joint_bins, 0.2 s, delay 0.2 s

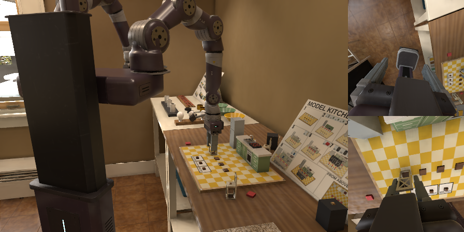R joints 30 54 46 80 49 0 -19, 336 -346 53, 0 0 -100, -87 -50 0, 42. L joints -13 36 20 96 0 28 13, 452 98 256, 0 0 -100, 0 -100 0, 94. Torso joints 911. Base. Camera -684 -540 493, 90 33 -28, 34 -94 -2

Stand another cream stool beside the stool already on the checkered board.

128 116 114 154 127 128 129 125 128 128 128 128 128 128 128 255 128 128 128 128
